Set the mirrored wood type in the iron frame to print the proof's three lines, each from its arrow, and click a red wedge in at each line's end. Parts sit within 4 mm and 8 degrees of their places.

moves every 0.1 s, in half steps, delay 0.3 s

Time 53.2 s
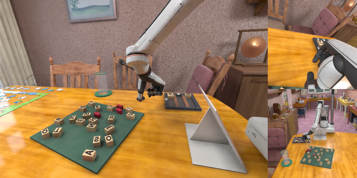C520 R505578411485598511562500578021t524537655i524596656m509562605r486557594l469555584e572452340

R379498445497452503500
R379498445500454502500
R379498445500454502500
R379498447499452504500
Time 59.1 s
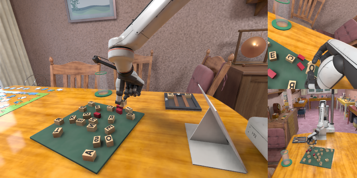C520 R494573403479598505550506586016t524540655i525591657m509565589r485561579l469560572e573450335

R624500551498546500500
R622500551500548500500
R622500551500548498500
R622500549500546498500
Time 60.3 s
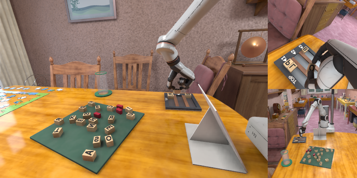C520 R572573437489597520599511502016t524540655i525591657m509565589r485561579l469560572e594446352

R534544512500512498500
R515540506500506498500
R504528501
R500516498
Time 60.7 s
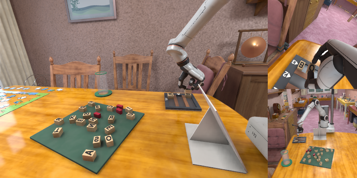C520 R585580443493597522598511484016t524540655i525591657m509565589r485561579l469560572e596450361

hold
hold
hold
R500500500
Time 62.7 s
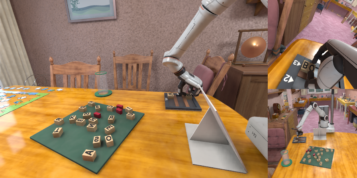C520 R586589445503598522598502480016t524540655i524591657m509565589r485561579l469560572e590457368

R500496498t500497500i500505500m500499502r500499501l500499501
R500486498i499505500m500499507r500498506l501498505
R499474498500498500500m500497511r500498505l500498504
R486462491500492500500m500498511r500498509l501498507
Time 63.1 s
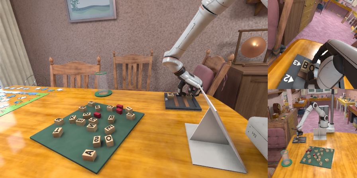C520 R586589445503598522598502480021t524537655i525594657m509564589r485561580l469559572e590457368

R468456480498484500500m500500508r500500506
R441462464498472500500m500500505r500501505l500500504
R417474452500460500500r500500503l501500502
R401484442500452498500l501500502
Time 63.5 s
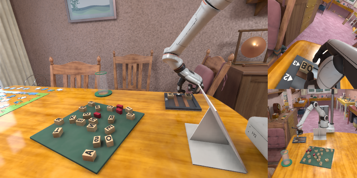C520 R583582443501598521599502486022t524536655i524597657m509562602r486558589l469556580e591453363

R390492435498446500500t499501499r500499502l501500502
R387496430498444500500r500499502l500500502
R391496429500444500500l500499502
R394496428498444501500
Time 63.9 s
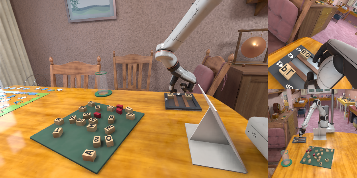C520 R558578429494598520597500526021t524536655i524597657m509561605r486558593l470556583e587448351

R392496426498442501500l501499501
R396496424498444501500
R398496419498444501500
R401498415498442501500
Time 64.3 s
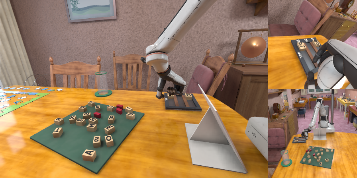C520 R537578415489598516581499559021t524537654i524597657m509561605r486557594l469555585e583445340

R403498414498442501500
R404498410498442501500
R408498411498444501500
R411498407498444501500
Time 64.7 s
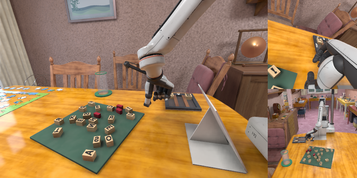C520 R513577394484598509544499590021t524537654i524597657m509561605r486557594l470555585e582444331

R412498403498442501500
R414498402498442501500
R416500402498444501500
R423506408498448501500
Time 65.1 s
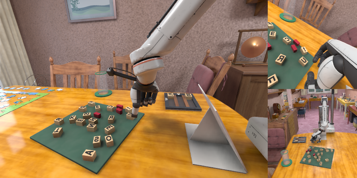C520 R495577375483599502508499600021t524537654i524597657m509561605r486557594l470555585e580443324

R433516419498454501500
R451524439497466503500
R468530460497478503500
R486526482499488504500
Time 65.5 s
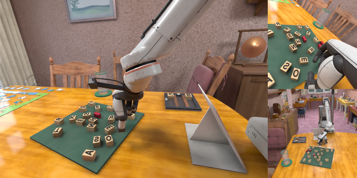C520 R479579354485599496470499595021t524537654i524597657m509561605r486557594l470555585e577445319

R497518497
R501508502498500501500
hold
hold
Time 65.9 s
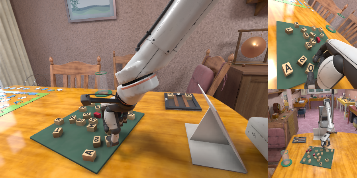C520 R474585348484599494459499591021t524537654i524597657m509561605r486557594l470555585e572447319

hold
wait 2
R503498505
hold
hold
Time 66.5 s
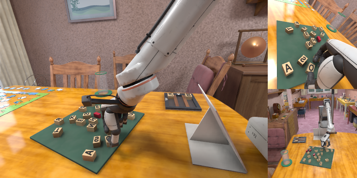C520 R474585349484599493460500592021t524537654i524597657m509561605r486557594l470555585e572448319

hold
R501500506
R500504510
R500508508
R501510502
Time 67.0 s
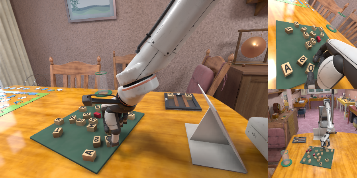C520 R474585349484599493460500592021t524537654i524597657m509561605r486557594l470555585e572448319

R502508500
R502506500
hold
hold
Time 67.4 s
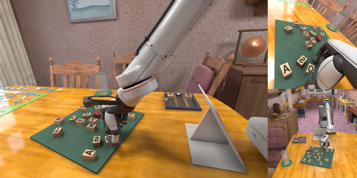C520 R474588351484599493460500592021t524537654i524597657m509561605r486557594l470555585e570449320

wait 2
R502500499
hold
R502498499
hold
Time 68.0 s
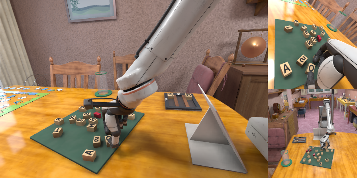C520 R474589350484599493460500592021t524537654i524597657m509561605r486557594l470555585e570449320

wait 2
Rt501504500i501494499
hold
Ri501495500
Rt500502500i500495500
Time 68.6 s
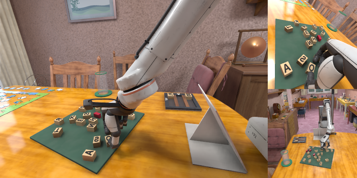C520 R474589350484599493460500592017t524539654i524594656m509561605r486557594l470555585e570449320

Rt500503499i501496498m500500499r500500499l500501498
R502498500t501509496i502490495m500500496r500500496l501500496
R502488500t501514494i502486493m500500495l501501496
R504474501i502487494m500500495r500500496l501501496
R505454503500502500500t502517494i503485494m500500495r500500496l501501496
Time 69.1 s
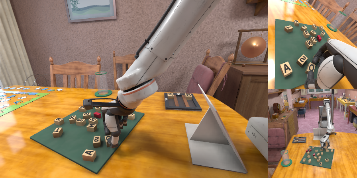C520 R474588350484599493460500592015t524540655i525591656m509561604r486557593l470556584e570449320

R510444509498506500500m500500496r500501496
R525446524498514500500m500500496r500501496l500501497
R546456541498526500500m500500496r500501496l500501497
R568470561498538500500m500500496r500501496l500501497
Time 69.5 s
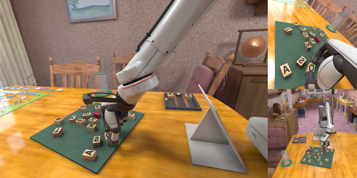C520 R474582351484598493461500592015t524540655i525591656m509562597r486557587l470557578e576445319

R583482577498548500500m500501496r500501496l500501497
R593494587498554500500
R594498592498558500500m500502498r499502498l500501498
R593500594498558500500
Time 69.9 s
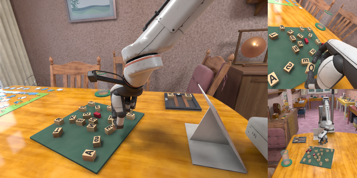C520 R485573361482598495483502598015t524540655i526591657m509562592r486558582l470558574e584441321

R593500596498558500500
R591500595500558500500r500502499
R593500596500558500500
R593498594500558500500
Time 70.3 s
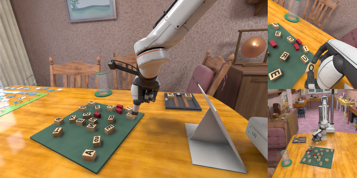C520 R504573381480598500524505597016t524540655i526591657m509564589r486560580l469559572e587440326

R594498592500558498500
R598500589500558498500
R600500583502558500500
R605500576502558500500
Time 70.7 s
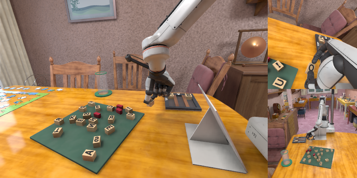C520 R524573402481598507563507578016t524540655i526591657m509564589r486561579l469559572e588441333

R611500571502558500500
R615500564502558500500
R618500558502558500500
R619504552502556500500
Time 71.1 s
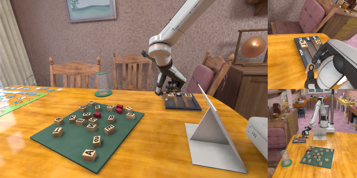C520 R546573419484598514589508545016t524540655i526591657m509564589r486561579l469559572e591443342

R615510545502554500500
R597522533502544499500
R574532526502534499500
R544542514500520498500
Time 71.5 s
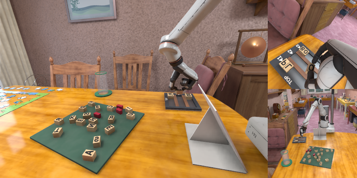C520 R571574432489597519599511505016t524540655i526591657m509564589r486561579l469559572e595444351

R521544505500510498500
R508534500
R502520499
R500508498
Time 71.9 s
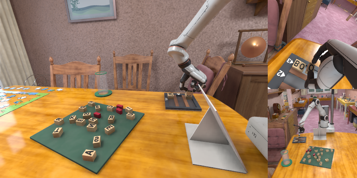C520 R585581437493597521598511483016t524540655i526591657m509564589r486561579l469559572e595448358

hold
hold
hold
hold
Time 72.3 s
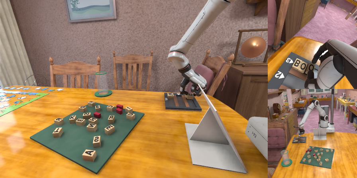C520 R585585437494597522598510483016t524540655i526591657m509564589r486561579l469559572e594450360

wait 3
R499500498
R498506500500504500500t502516493i501486494
R500508500
R504506499
R505502497
R502504499499502496500
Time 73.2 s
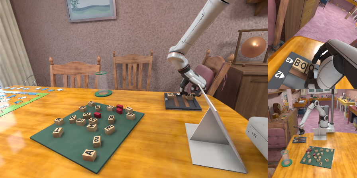C520 R585587437494597522598510481016t525540655i524591657m509564589r486561579l469559572e594451361

R498506501498502491500
R497510503496500489500
R497508503498500489500
R500506502499500494500
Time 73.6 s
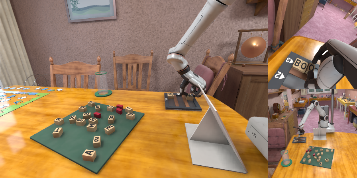C520 R585588437497598521598507480016t525540655i524591657m509564589r486561579l469559572e592452362

R500502500
hold
hold
Rt501510496i502491497
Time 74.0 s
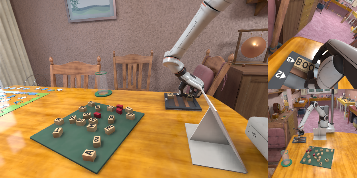C520 R585589438502598520598502480016t525540655i524591657m509564589r486561579l469559572e590455365

Rt500502499i500498499
R500498498t500499500i500501500
Rt500498500i500502500
Rt500497500i500503500
R502496499t500497500i500503500
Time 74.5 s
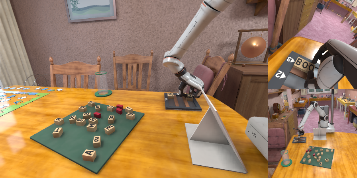C520 R585589438502598520598502480016t525540655i524591657m509564589r486561579l469559572e590455365

R500486498t499498500i499504500m500498507r500497504l501498505
R499474498500498500500m500497510r500496506l500498505
R483462494500494500500m500498511r500497509l501497508
R464456487500488500500m500500508r500499507
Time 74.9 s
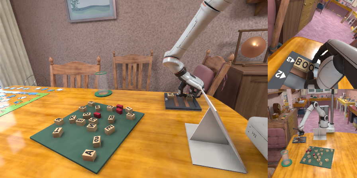C520 R585589438502598520598502480021t525537655i524594657m509564590r486561580l469559572e590454364

R435462479500478500500m500501505r500499505l500500504
R412474473500468498500m499501503r500500503l500500502
R389484466500462498500r500500503l501500503
R377492463500458500500m500500501r500500503l501500502
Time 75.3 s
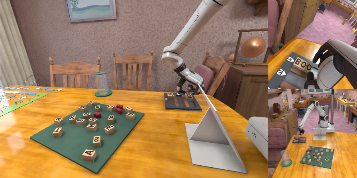C520 R577580436500598520599502490022t524536655i524597657m509561603r486557590l469556581e590451358

R375496463500456502500l501500502
R375498463498456501500
R377498463498456501500
R375498463500456502500
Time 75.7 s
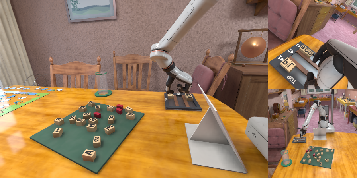C520 R551578428495598519598501520022t524536655i524597657m509562605r486557594l470556584e582450351

R377496463500456502500
R375496463500456502500
R375498463499456504500
R375498465499456504500
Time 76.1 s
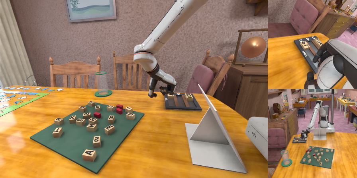C520 R528578421491598517588500547022t524536655i524597657m509562605r486557594l470556584e574453345

R375496465500454502500
R375496465500454502500
R375498465499456504500
R374500467499456504500
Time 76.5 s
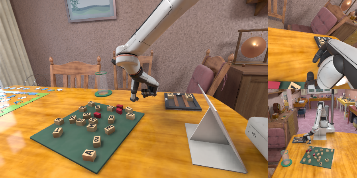C520 R500578412487598512569500573022t524536655i524597657m509562605r486557594l470556584e565457340

R372498466500456502500
R373498464500456502500
R375498465499456504500
R376500467499456504500
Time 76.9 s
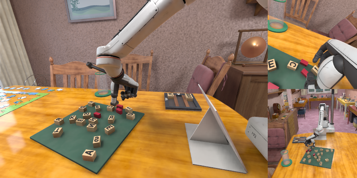C520 R469577403484599506538500593022t524536655i524597657m509562605r486557594l470556585e557465337

R374500469499454504500
R380504470499456504500
R397514474501464504500
R415526478501470504500
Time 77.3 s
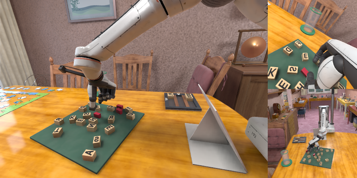C520 R445578395484599501510501600022t524536655i524597657m509562605r486557594l470556585e548476335

R445536487499480504500
R472540498499490504500
R489532502
R497522503
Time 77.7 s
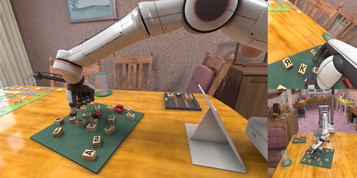C520 R424582389485599497484501599022t524536655i524597657m509562605r486557594l470556585e540492335

hold
R503502503
hold
hold
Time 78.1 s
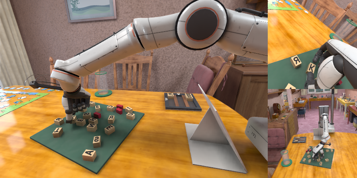C520 R421588389484599496482501598022t524536655i524597657m509562605r486557594l470556585e539495336

hold
hold
R505498503
hold
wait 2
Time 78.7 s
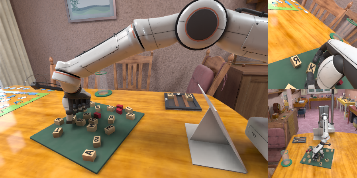C520 R421588389483598496482501598022t524536655i524597657m509562605r486557594l470556585e539495336

R502496499502498500500
hold
hold
hold
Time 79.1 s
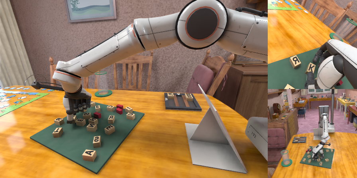C520 R422588389483598497481500598022t524536655i524597657m509562605r486557594l470556585e540494336

hold
R502498499
hold
R503498497
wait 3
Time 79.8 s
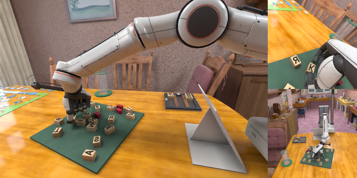C520 R422588389483598497481500598022t524536655i524597657m509562605r486557594l470556585e540494336

Rt500506499i501494499
R502498500
Ri501495500
Rt500497500i500499500
Rt500503498i500495498m500500499r500501498l500500499
R502496500t500507497i501491496m500500496r500500496l500500496
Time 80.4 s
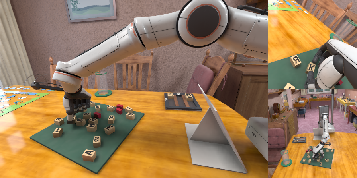C520 R422588389483598497481500598015t524540655i525592656m509562605r486557594l470556585e540494335

R502486500t501509497i502491496m500500495r500500496
R502472500t501510497i502490496m500500495r500500496l501501496
R508454500500502500500t501511497i502489496m500500495r500500496l501501496
R518442502500506500500t501512496m500500496r500500496
